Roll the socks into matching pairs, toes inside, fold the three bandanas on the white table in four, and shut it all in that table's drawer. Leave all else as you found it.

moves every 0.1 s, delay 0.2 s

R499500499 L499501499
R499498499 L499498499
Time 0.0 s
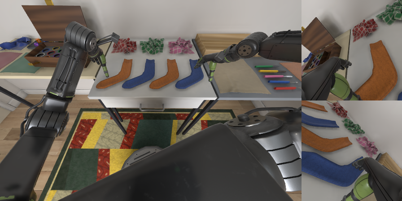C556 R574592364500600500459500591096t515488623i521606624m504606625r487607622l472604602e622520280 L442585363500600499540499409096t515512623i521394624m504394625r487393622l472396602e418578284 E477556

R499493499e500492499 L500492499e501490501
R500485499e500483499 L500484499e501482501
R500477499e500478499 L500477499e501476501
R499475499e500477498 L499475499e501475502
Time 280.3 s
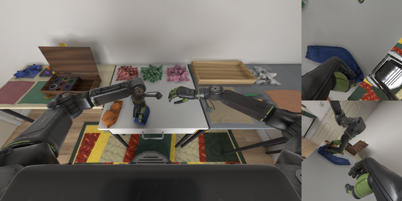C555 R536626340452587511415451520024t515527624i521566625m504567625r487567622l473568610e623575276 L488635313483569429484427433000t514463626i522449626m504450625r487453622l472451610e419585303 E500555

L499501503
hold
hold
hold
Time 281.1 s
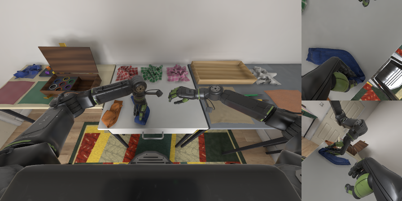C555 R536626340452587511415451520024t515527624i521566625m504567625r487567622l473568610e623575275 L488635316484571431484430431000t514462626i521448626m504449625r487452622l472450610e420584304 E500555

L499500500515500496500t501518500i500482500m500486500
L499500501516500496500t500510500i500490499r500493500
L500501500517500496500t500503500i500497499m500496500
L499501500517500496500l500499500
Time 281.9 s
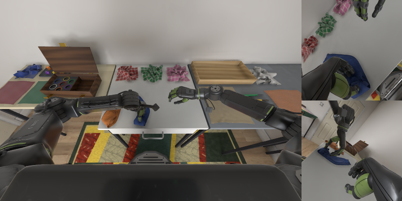C555 R536626340452587511415451520024t515527624i521566625m504567625r487567622l473568610e623575276 L488635318494596473479472406033t515477624i521429625m504429625r487429622l473427609e410585298 E500555

L499503499517500496500
L499503498517500496500
L499502498515500497500
L499502499514500497500
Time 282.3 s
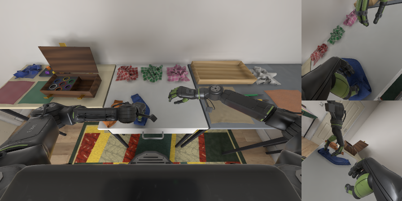C555 R536626340452587511415451520024t515527624i521566625m504567625r487567622l473568610e623575276 L489636319500600498478498402032t515477625i521430625m504430625r487429622l473427609e406588294 E500555

L500502499513500497500e496505493
L500502499512500497500
L499502500510500498500
L499502500507500498500
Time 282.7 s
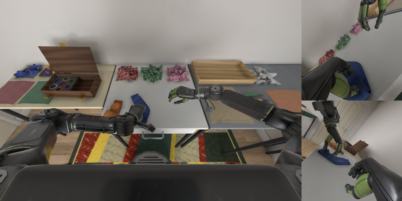C555 R536626340452587511415451520024t515527624i521566625m504567625r487567622l473568610e623575276 L489636320504598518478518404032t515477625i521430625m504430625r487429622l473427609e404592289 E500555

L499501500504500499500
L499501499
hold
hold
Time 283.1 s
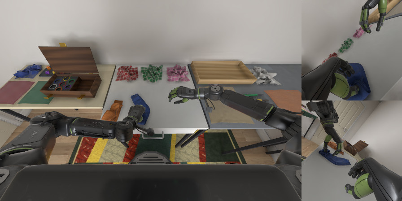C555 R536626340452587511415451520024t515527624i521566625m504567625r487567622l473568610e623575276 L489636321506596527479527406032t515477624i521430625m504430625r487429622l473427609e403593287 E500555

L499499498501500499500t500496500i500504500m500504500r500504499l500504500
L499497497502500499500t500495499i500502500m500501500r500506499l500506500
L499496496502500499500t500496500i500503500m500503500r500504500l500503500
L499496496502500499500t500495499i500502500r500505500l500505500
L499497498502500500500t500501500i501500500m500501500r500501500l500501500
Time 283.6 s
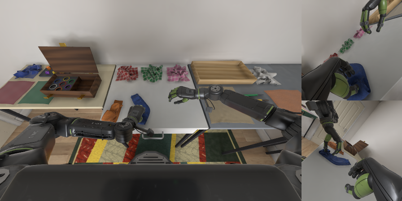C555 R536626340452587511415451520024t515527624i521566625m504567625r487567622l473568610e623575276 L489636320507596528479529407027t515474624i521432625m504432625r487432621l472431609e403594286 E500555

L500499499t500495499i500503499m500502499r500504500l500504500
L500499499t500502501i500501500m500501500r500498500l500497500
Li499500500
Li500499501
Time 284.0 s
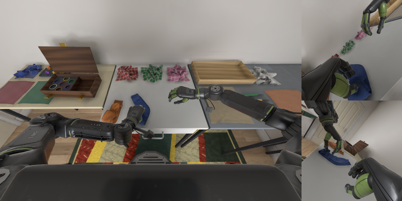C555 R536626340452587511415451520024t515527624i521566625m504567625r487567622l473568610e623575276 L489634319507595530479531407023t515472624i521434625m504433625r487436621l472434609e403594286 E500555

Lt500501500
Lt500495500i500505500m500505500r500505500l500505500
L500501497499500500500
L499502496498500500500t500498500i500502500m500501500
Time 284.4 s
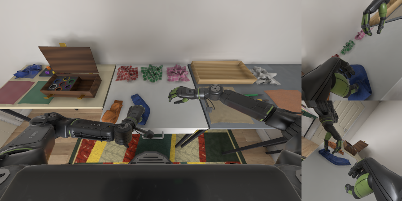C555 R536626340452587511415451520024t515527624i521566625m504567625r487567622l473568610e623575276 L489634319507595530479531407024t515473625i521434626m504434625r487434622l472431609e403594286 E500555

L499502494498500500500t500493498i500504499m500501499r501506500l500506500
L498502494497500501500t500499500i500501500m500501500r500503500l500503500
L498502493497500501500t500495499i500503500m500502500r500504500l500504500
L498502493496500501500t501492498i500504499m500503500
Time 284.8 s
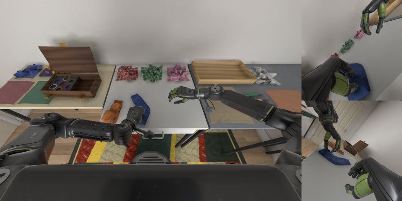C555 R536626340452587511415451520024t515527624i521566625m504567625r487567622l473568610e623575276 L489634318507596528479528406013t515466624i521439625m504437625r487441622l472438609e403594286 E500555

L498502492495500501500t500501500i500499500m500501500r500497500l501497500e500496503
L497501491495500501500i500498500e500495503
L498502491495500501500
L498503492495500501500l500499500
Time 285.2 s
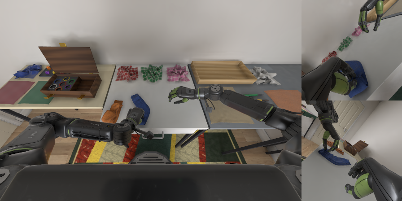C555 R536626340452587511415451520024t515527624i521566625m504567625r487567622l473568610e623575276 L488635315505598521479522405007t516463623i521441625m504440625r487441622l472439609e403594286 E500555

L499502495496500501500
hold
hold
hold
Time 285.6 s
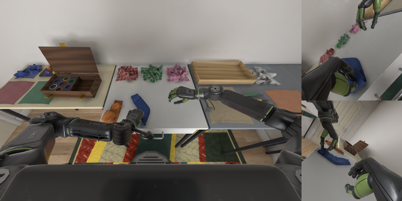C555 R536626340452587511415451520024t515527624i521566625m504567625r487567622l473568610e623575276 L487635312504599515478515404012t515467624i521439625m504440625r487439622l473437609e403593287 E500555

L499502500495500501500t500510500i500491500m500490500r500490500l500490500
L498504499489500503500
L498506499487500503500i500492500l500492500
L499506499487500503500
L499506498490500502500
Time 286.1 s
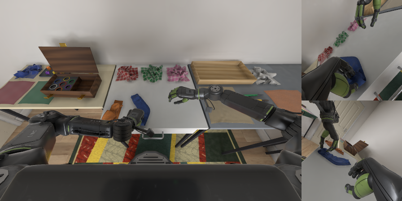C555 R536626340452587511415451520024t515527624i521566625m504567625r487567622l473568610e623575276 L487636312501600507478507403026t515473624i521433625m504432625r487432622l473429609e403592288 E500555

L499505497494500501500
L499505496
L499504496501500500500
L499504496
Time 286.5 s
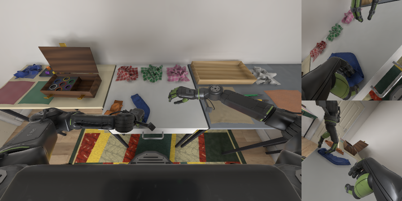C555 R536626340452587511415451520024t515527624i521566625m504567625r487567622l473568610e623575276 L487638311499600493478492403032t515476624i521430625m504430625r487429622l473427609e404591290 E500555

hold
Lm500500501
hold
L498504497501500500500
L497505493506501499500m500499501e496502496
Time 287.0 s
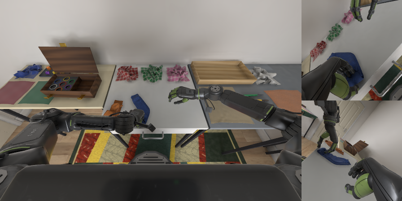C555 R536626340452587511415451520024t515527624i521566625m504567625r487567622l473568610e623575276 L487639310499600494478494403032t515477624i521430625m504430625r487429622l473427609e404592290 E500555

L496507487511501497500e493506489
L495508483514500496500e492510483
L495509481515500496500i500500501
L495509481516500496500
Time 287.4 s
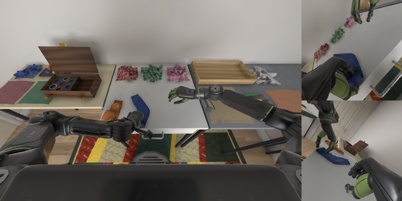C555 R536626340452587511415451520024t515527624i521566625m504567625r487567622l473568610e623575276 L486639308501600506477506403032t515477624i521430625m504429625r487429622l473427609e403593287 E500555

L495510482516500496500m500501501
L495510484516500496500m500502501
L496510486516500496500i500502499m500503500e497510483
L497509490514500497500i500503499m500505499
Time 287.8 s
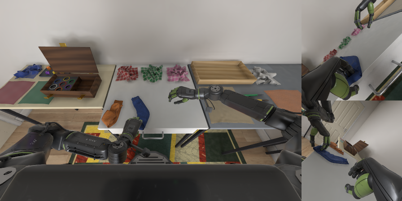C555 R536626341452587511415451520024t515527624i521566625m504567625r487567622l473568610e623575276 L485640302507595530478531407034t515477624i521428626m504426626r487429622l473427609e400599278 E500555

L498508495511500497500
L499507497506500498500i500504499m500506499
Lm500506499
Lm500506499
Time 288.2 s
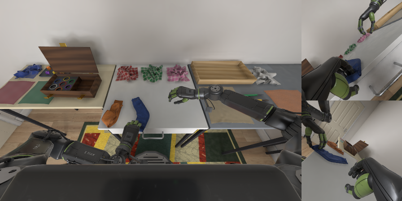C555 R536626341452587511415451520024t515527624i521566625m504567625r487567622l473568610e623575276 L484642300511587549480550416034t515477624i521428626m504427626r487429622l473427609e399602273 E500555

Lm500506499
Lt500496500i500506500m500504499r500505500l500505500
L499505497501500500500i500505500m500502499
L499505497503500499500r500505500l500505500
L499505498504500499500t500497501i500501500r500506500l500505500
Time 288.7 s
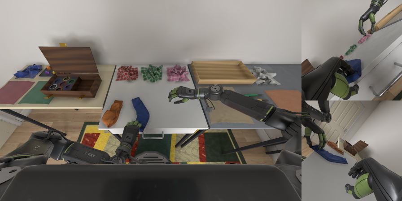C555 R536626341452587511415451520024t515527624i521566625m504567625r487567622l473568610e623575276 L484642300512586550481551416031t515475624i521430626m504428626r487431622l472429609e399602272 E500555

L499504498503500499500t500497501m500501500l500505500
L499503499502500500500t500496500r500506500l500505500
L499502500500500500500t500495500r501506499l500505500
L500501501497500501500t500494500r501507499l500505500
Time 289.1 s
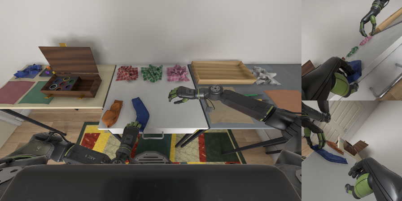C555 R536626341452587511415451520024t515527624i521566625m504567625r487567622l473568610e623575276 L484642300513583555482556419027t515471625i521430626m504428625r487436622l472436609e400603271 E500555

L500500502494500501500
L500499502491500502500t500495500
L500499502489500502500t500494498i500506499m500502500r500497500l500494500
L500499503486500503500t501489496i500509498m500505499l500494500e500491513
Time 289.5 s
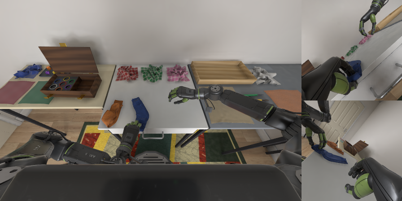C555 R536626341452587511415451520024t515527624i521566625m504567625r487567622l473568610e623575276 L485641301511586551481552417020t515465625i521431626m504429625r488440622l472441609e400603272 E500555

L500499503484500504500t501484493i500512497m500506498r500497500
L500499502484500504500t501488495m500505499
L500500501484500504500
L500501500483500504500i499507498
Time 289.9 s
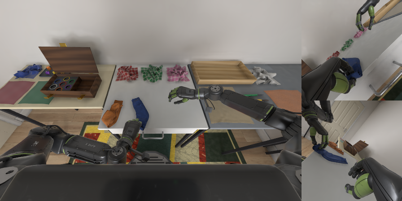C555 R536626341452587511415451520024t515527624i521566625m504567625r487567622l473568610e623575276 L485640302507594532479533408006t516455621i521436625m504433624r488438622l472436609e400600276 E500555

L500501500483500504500l500501500e504491516
L500501500483500503500
L500502501484500503500
L500502499490501502500
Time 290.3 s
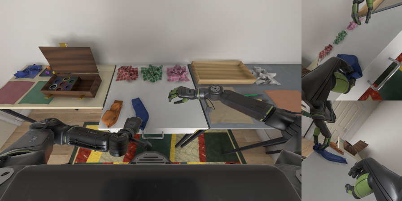C555 R536626341452587511415451520024t515527624i521566625m504567625r487567622l473568610e623575276 L485639302502600509478510403005t515455621i521437624m504434624r488438622l472436609e401597282 E500555

L499503498496501501500
hold
hold
L499502500493499502500
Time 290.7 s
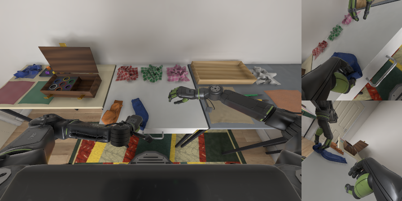C555 R536626340452587511415451520024t515527624i521566625m504567625r487567622l473568610e623575276 L485639302499600498477498403005t515456621i521437624m504435624r488438622l472436609e402595285 E500555

L500500501486498503500
L500500502483498504500
L500499502483499504500m500501500r500501500e508491515
L500498502484499503500
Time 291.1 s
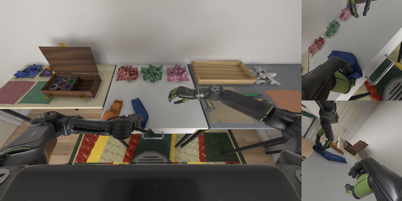C555 R536626341452587511415451520024t515527624i521566625m504567625r487567622l473568610e623575276 L485638302497599485479485403004t515456622i521437624m504435624r488438622l472436609e404594287 E500555

L500497503484499503500
L500497504484499503500
L501496505484499503500
L501496506484499503500
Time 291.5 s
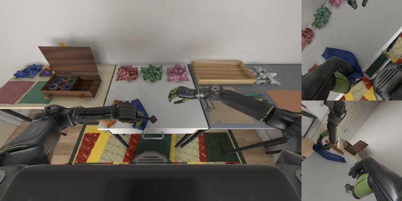C555 R536626340452587511415451520024t515527624i521566625m504567625r487567622l473568610e623575276 L485637303492592462482461410004t515456622i521437624m504435624r488439622l472436609e407590292 E500555

L501496507485499503500
L502497508486499503500
L502497509488499502500
L501498510490499502500
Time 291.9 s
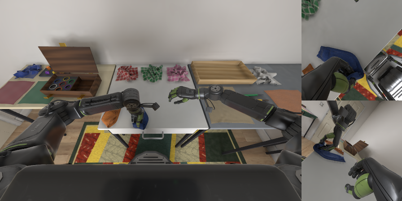C555 R536626340452587511415451520024t515527624i521566625m504567625r487567622l473568610e623575276 L486634305489580441486440421004t515456622i521437624m504435624r488439622l472436609e411589297 E500555

L501500510491499502500
L501501510492499501500
L501502509494499501500
L500502506497499501500
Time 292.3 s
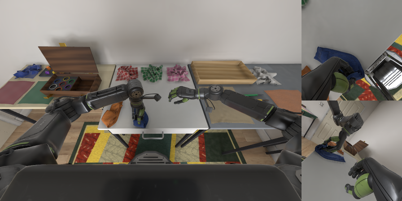C555 R536626340452587511415451520024t515527624i521566625m504567625r487567622l473568610e623575276 L486633309488570429489428431004t515456621i521438624m504435624r488439622l472436609e416588300 E500555

L500502503499499500500
hold
hold
hold
